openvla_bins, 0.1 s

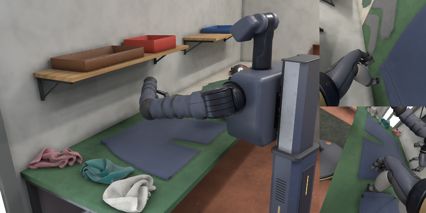R 362 21 1640, 6 95 32, -82 23 -53, 51, tips 15 14 124, 21 80 125, 4 81 125, -12 81 122, -27 82 109. L -60 16 1760, -33 83 45, -39 31 -87, 52, tips 15 -13 124, 21 -80 125, 4 -80 125, -12 -81 122, -27 -82 109. Base. Camera 647, -5 -95 -32

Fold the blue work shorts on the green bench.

126 134 127 128 119 125 133 128 128 128 128 128 128 127 129 128 128 127 128 128 128 128 126 131 130 128 129 128 126 128 130 128 128 127 128 128 129 128 128 128 128 128 129 128 128 128 128
